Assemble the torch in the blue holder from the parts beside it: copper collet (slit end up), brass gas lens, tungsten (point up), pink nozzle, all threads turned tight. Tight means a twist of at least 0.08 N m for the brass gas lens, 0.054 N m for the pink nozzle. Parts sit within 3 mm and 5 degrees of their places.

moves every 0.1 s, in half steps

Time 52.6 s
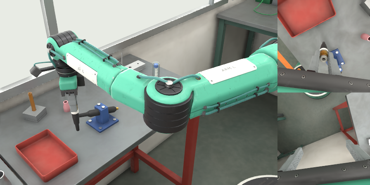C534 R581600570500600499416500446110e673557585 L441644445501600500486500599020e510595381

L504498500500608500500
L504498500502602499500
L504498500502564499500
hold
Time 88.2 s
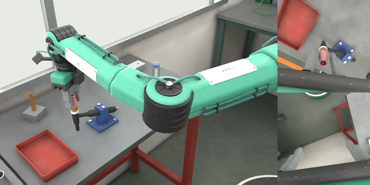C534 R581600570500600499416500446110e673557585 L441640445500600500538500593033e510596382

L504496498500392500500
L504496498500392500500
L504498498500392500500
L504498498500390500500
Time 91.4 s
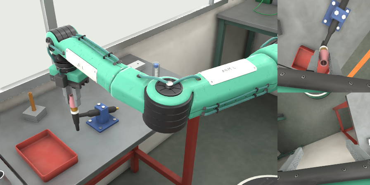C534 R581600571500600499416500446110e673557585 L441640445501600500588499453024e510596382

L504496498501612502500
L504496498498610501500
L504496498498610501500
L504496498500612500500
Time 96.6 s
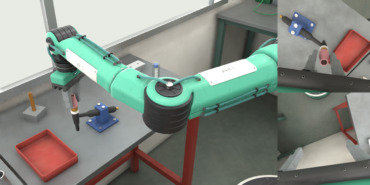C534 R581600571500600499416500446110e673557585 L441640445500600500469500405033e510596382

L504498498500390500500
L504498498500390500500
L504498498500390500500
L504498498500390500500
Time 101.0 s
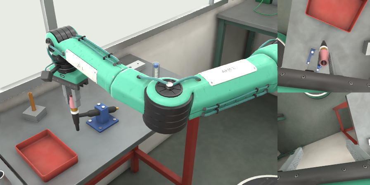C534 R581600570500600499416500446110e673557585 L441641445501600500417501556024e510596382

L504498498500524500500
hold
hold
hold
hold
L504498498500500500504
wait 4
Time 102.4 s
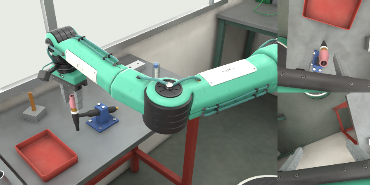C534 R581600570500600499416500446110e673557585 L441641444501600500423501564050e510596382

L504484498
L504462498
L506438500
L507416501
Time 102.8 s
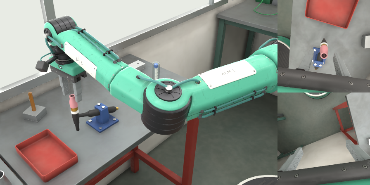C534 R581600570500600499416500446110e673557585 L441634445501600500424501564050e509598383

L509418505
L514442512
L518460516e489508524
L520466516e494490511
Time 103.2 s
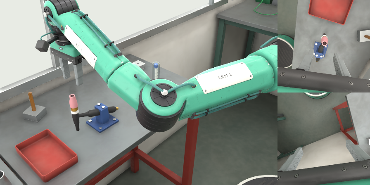C534 R581601571500600499416500446110e673557585 L444619448501600500424501564050e507601389

L520466516e494480507
Re496504500 L520468517e496476506
Re496506500 L519470520e497476508
L515476515e494486507
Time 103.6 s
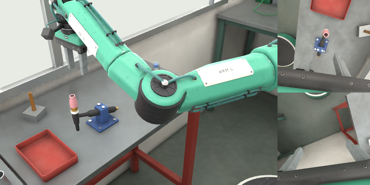C534 R581600570500600499416500446110e673558585 L447613451501600500424501565050e506596389

L509488505e496496506
Le497500503
hold
hold
hold
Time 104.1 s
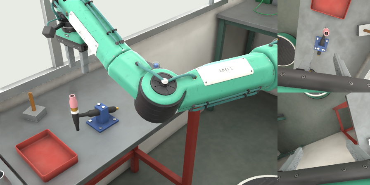C534 R581600570500600499416500446110e673557585 L448612452501600500424501565050e506595390

hold
L503496501
hold
hold
L504496498
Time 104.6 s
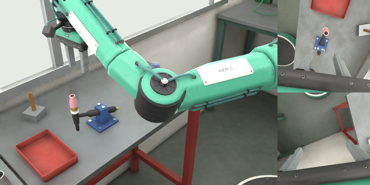C534 R581600571500600499416500446110e673557586 L448612452501600500424501565050e506595390

hold
hold
hold
hold
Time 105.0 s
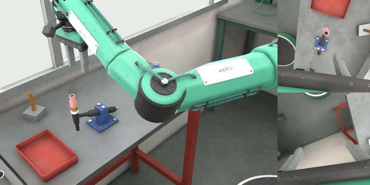C534 R581600570500600499416500446110e673557586 L448612452501600500424501565050e506595390

hold
hold
hold
hold
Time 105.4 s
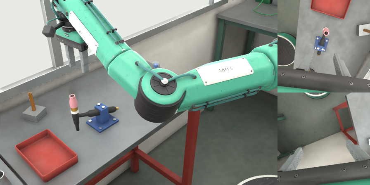C534 R581600570500600499416500446110e673557586 L448612452501600500424501565050e506595390

done
